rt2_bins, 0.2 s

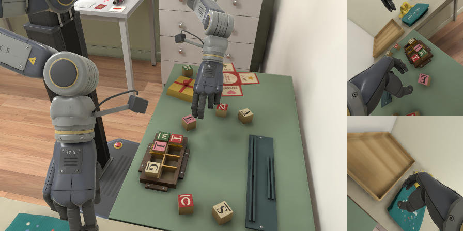R 364 -571 172, 0 0 -100, 34 -94 0, 42, tips 15 18 125, 23 76 126, 6 75 125, -10 40 66, -21 39 59. L 444 -132 90, 0 0 -100, -7 100 0, 44, tips 15 -17 124, 24 -76 125, 6 -76 125, -10 -40 66, -21 -39 59. Base. Camera 589 -789 626, -25 72 -65, 95 32 -1

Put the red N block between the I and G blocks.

0 128 128 128 128 128 128 144 128 128 128 128 128 128 128 128 128 128 128 128 128 128 128 143 159 127 128 128 124 137 128 128 128 128 128 128 128 128 128 128 128 128 128 128 128 128 128 128
